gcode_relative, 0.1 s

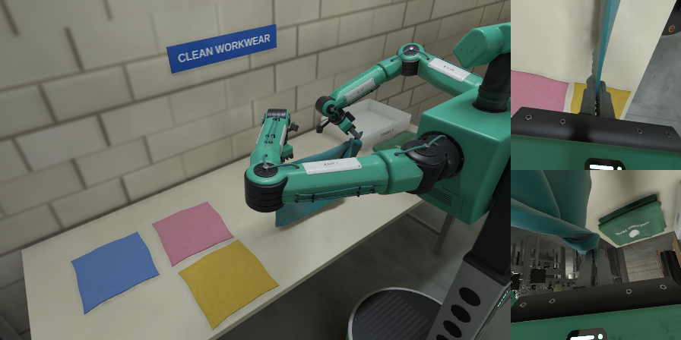R 515 -51 306, -31 -62 -72, 90 -43 -2, 5. L 507 374 314, -1 0 -100, -100 -2 1, 3. Base. Camera -284 970 1025, 69 -43 -58, -56 -83 -5

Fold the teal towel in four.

T1 G91 G1 X8.3 Y0.0 Z-0.2 A-0.2 B0.1 C-1.0 S1.6
T2 G91 G1 X8.2 Y0.0 Z-0.2 A0.0 B0.0 C0.0 S0.6
